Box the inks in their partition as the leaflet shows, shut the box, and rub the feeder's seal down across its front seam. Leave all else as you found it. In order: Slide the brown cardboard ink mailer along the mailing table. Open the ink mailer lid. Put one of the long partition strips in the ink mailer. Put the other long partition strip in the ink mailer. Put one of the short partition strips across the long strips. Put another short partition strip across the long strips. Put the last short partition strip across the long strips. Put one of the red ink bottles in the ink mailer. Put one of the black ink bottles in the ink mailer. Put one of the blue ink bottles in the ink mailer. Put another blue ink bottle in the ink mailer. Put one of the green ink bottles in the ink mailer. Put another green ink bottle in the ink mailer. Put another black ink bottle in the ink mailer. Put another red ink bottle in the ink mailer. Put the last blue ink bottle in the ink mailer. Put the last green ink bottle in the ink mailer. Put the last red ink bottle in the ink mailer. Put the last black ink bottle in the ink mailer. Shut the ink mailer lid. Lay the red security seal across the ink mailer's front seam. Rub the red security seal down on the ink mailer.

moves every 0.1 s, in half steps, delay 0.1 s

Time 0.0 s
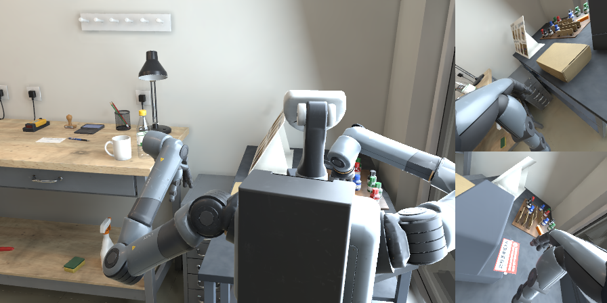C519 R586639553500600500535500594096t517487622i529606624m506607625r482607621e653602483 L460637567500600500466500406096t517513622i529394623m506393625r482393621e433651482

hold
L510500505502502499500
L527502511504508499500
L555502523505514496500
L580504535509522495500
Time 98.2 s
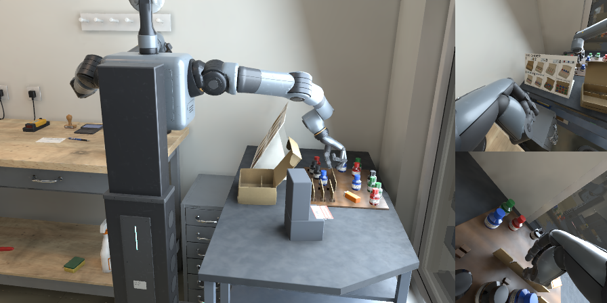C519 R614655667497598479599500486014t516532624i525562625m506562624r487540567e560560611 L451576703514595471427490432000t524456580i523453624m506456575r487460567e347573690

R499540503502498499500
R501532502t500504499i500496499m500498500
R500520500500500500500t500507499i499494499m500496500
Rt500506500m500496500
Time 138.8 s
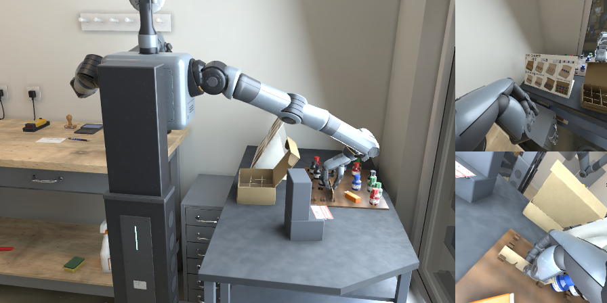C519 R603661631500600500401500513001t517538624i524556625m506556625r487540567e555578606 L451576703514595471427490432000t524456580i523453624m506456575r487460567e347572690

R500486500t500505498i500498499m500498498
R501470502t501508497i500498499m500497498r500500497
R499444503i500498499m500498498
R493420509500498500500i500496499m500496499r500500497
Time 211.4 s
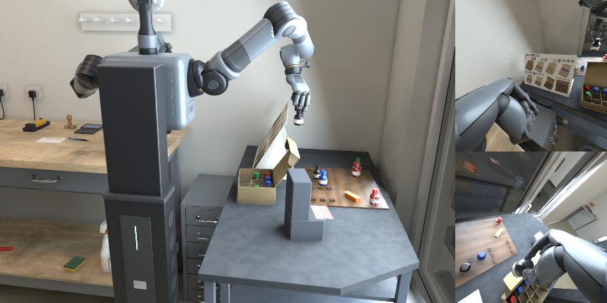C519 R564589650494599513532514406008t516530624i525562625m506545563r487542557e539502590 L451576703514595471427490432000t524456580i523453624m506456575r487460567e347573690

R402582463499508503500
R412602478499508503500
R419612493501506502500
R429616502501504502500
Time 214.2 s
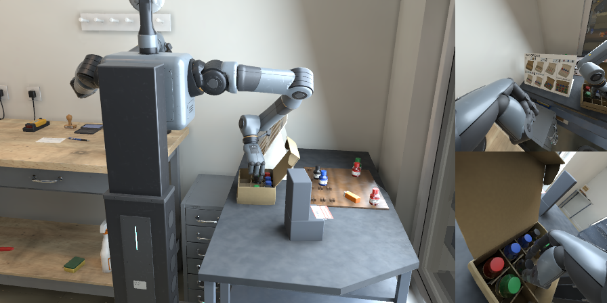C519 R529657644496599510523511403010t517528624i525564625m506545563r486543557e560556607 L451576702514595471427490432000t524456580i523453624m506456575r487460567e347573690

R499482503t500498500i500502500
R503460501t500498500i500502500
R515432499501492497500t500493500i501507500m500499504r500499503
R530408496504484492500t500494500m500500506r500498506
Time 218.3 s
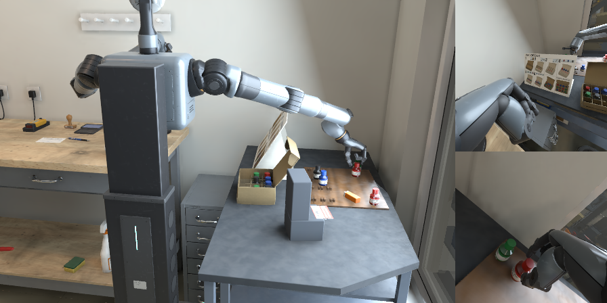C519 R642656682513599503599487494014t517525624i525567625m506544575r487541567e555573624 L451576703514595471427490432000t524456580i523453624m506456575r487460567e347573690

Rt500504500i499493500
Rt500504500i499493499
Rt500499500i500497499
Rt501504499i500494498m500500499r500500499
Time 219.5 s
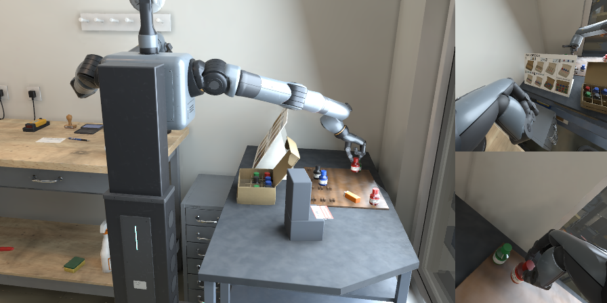C519 R637645680515599503598485489007t515528623i525560625m506544568r487541560e559563614 L452576703514595471427490432000t524456580i523453624m506456575r487460567e347573690

R404414464501520497500
R397412462501520497500i499490497m500500497r500501498
R396414463501520497500
R396414463502522499500m500501498r500501499
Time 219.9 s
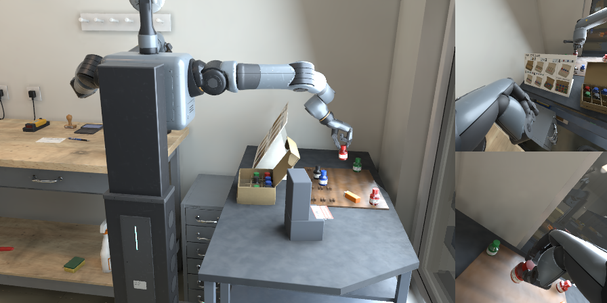C519 R619629673518598503596483477007t516528624i525560625m506544565r487542557e559540603 L451576702514595471427490432000t524456580i523453624m506456575r487460567e347573690

R394414463503524501500
R392418464503528508500
R390422465505532513500
R387430468507538519500
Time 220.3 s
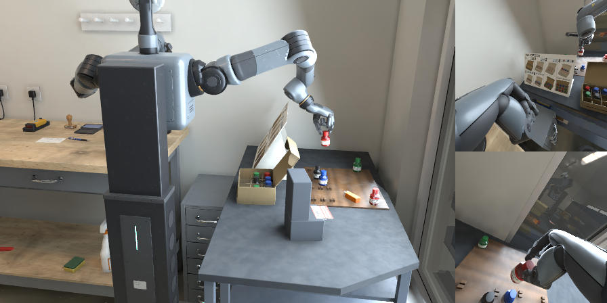C519 R595611665517598502590485459008t516528624i525560625m506545564r486543557e552516601 L451576703514595471427490432000t524456580i523453624m506456575r487460567e347572690

R383438469507542527500
R377450471511548536500
R375464472515552541500
R375488466512554538500
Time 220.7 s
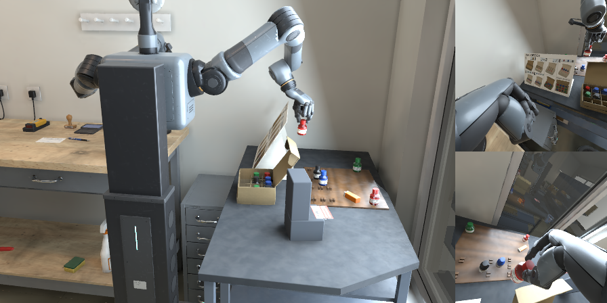C519 R566599658495599509569510429008t516528624i525560625m506545564r486543557e542503597 L451576703514595471427490432000t524456580i523453624m506456575r487460567e347572690

R379516458504554530500
R390550452495548515500
R405576449485538501500
R424592448480528490500
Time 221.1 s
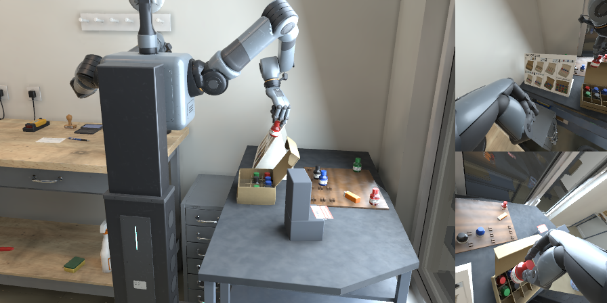C519 R544605649488599512542516411008t516528624i525560625m506545564r486543557e543505597 L451576702514595471427490432000t524456580i523453624m506456575r487460567e347573690

R440598451475522483500
R450594454477518483500
R456588458479516482500t504511497i499489496e557690505
R462578465482514485500e527660505
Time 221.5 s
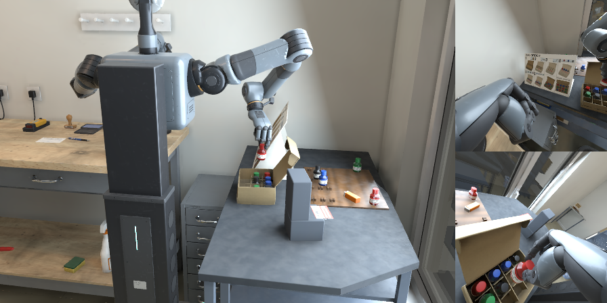C519 R532626638500600496528496404008t516528624i525560625m506545564r486543557e559539602 L451576703514595471427490432000t524456580i523453624m506456575r487460567e347573690

R471562478488508489500
R483542487494504494500
R492518496
hold
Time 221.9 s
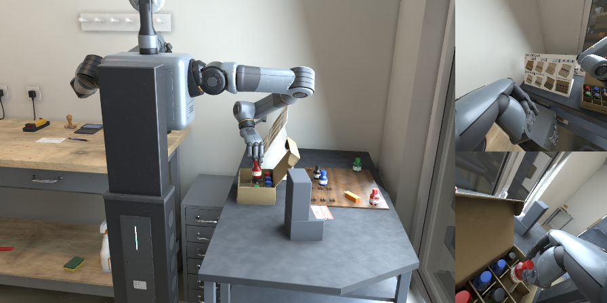C519 R527638633506599487522486403008t517528624i525560625m506545564r486543557e560555603 L451576703514595471427490432000t524456580i523453624m506456575r487460567e347573690

R500500500
hold
hold
hold
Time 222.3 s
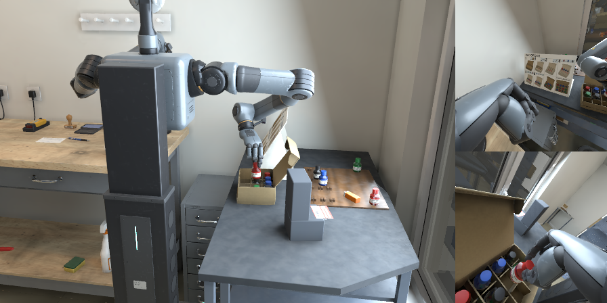C519 R527638633506599488522486403008t517528624i525560625m506545564r486543557e560555603 L451576703514595471427490432000t524456580i523453624m506456575r487460567e347573690

R506516494503500503500
R511534488506500506500
R507546491
R503548497
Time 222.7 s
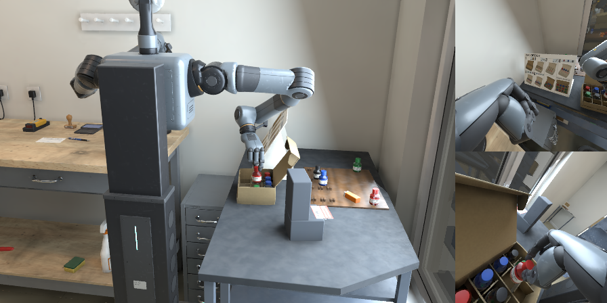C519 R529646632504599490522490403008t517528624i525560625m506545564r486543557e560556601 L451576702514595471427490432000t524456580i523453624m506456575r487460567e347573690

R500552500
R498552501
R498542501
R498530501t501508498i499492497
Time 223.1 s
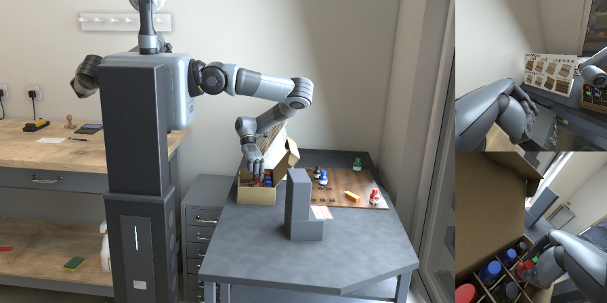C519 R529656632504599490523489403008t517528624i525560625m506545564r486543557e559565602 L451576703514595471427490432000t524456580i523453624m506456575r487460567e347573690

R498516501t501503499i500497499
R499504503t500499500i500501500
R497498503i500501500
R497494503t500498500i500502500
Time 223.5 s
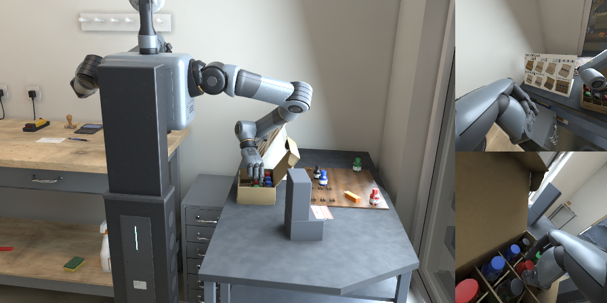C519 R528657632504599490523490403011t517526624i525562625m506545564r486543557e558567602 L451576703514595471427490432000t524456580i523453624m506456575r487460567e347573690

R498482501t500498500i500502500
R501464502i500502500
R510438503502506499500t500493500i501509500m500499504r500499503
R519414506502512499500t500495500i501509500m500500506r500499505
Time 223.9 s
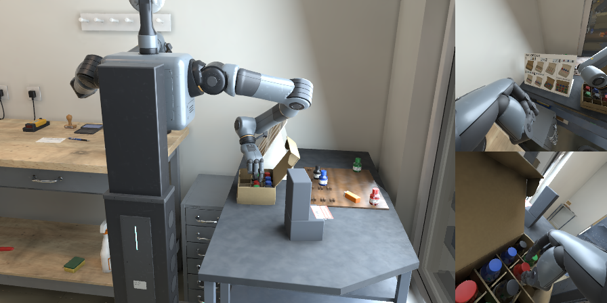C519 R530647633504600491520491402018t517521624i525568625m506544566r487542558e560560602 L451576703514595471427490432000t524456580i523453624m506456575r487460567e347573690

R531396508502516499500t500497500m500500506r500499505
R539384514502520499500m500500506r500499505
R544378516503522501500m500499505r500499505
R546380516504524501500
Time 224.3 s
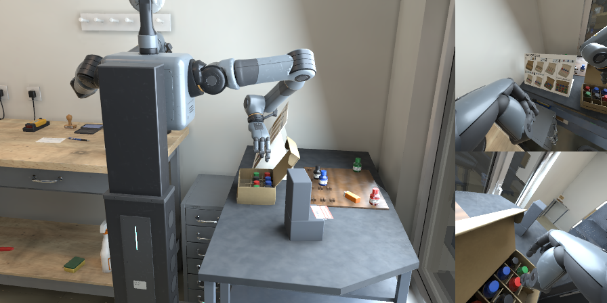C519 R537625636503600493507492401021t517520624i526572625m506544573r487541564e557529601 L451576703514595471427490432000t524456580i523453624m506456575r487460567e347573690

R554386521506530498500m500500502
R566394525506536498500r500500501
R585412531508546499500
R602436536510554499500
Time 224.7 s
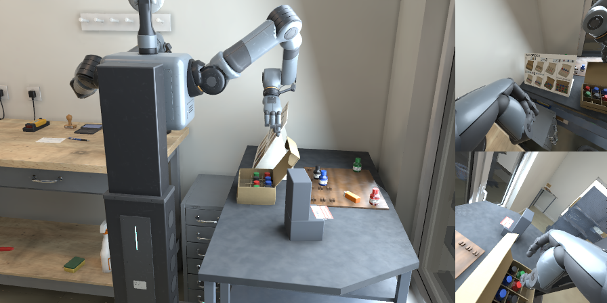C519 R550602642503600497480498402021t517520624i526572625m506544575r487540566e543504601 L451576703514595471427490432000t524456580i523453624m506456575r487460567e347573690

R616470539509558497500
R621502542509562497500
R614538540511560496500
R602566536511554496500
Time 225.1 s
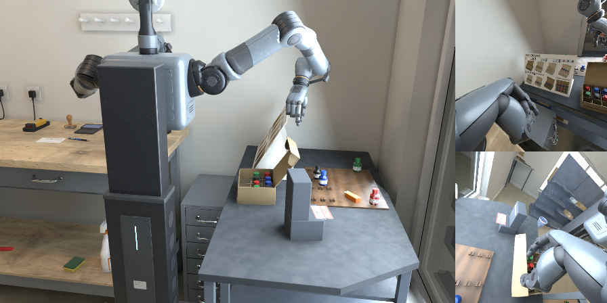C519 R578602652506600505436507423021t517520624i526572625m506544575r487540567e551516601 L451576703514595471427490432000t524456580i523453624m506456575r487460567e347573690

R585592529508546497500
R569610522506540498500
R556622520505532496500e521626524
R547624517505526496500
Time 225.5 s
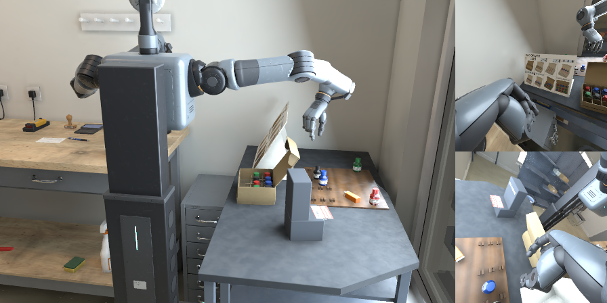C519 R593625657508599508418511444021t517520624i526572625m506544575r487540567e560546604 L452576702514595471427490432000t524456580i523453624m506456575r487460567e347573690

R538620518505522496500
R533612514503520497500
R522588509501514497500
R510562503
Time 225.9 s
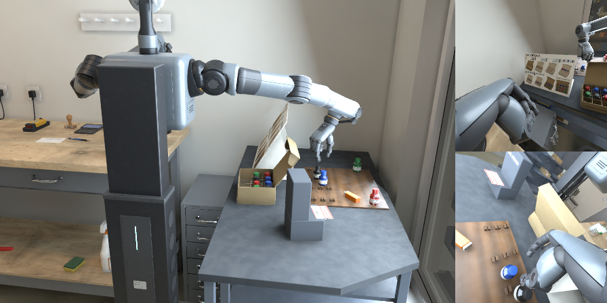C519 R599644660510599509412513455021t517520624i526572625m506544575r487540567e559564613 L451576703514595471427490432000t524456580i523453624m506456575r487460567e347573690

R500534500499502498500
hold
hold
hold
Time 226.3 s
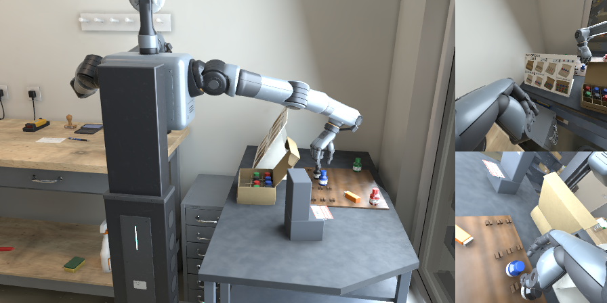C519 R599648660511599509411513456021t517520624i526572625m506544575r487540567e558567614 L451576703514595471427490432000t524456580i523453624m506456575r487460567e347573690

hold
hold
R500500500
R502508499
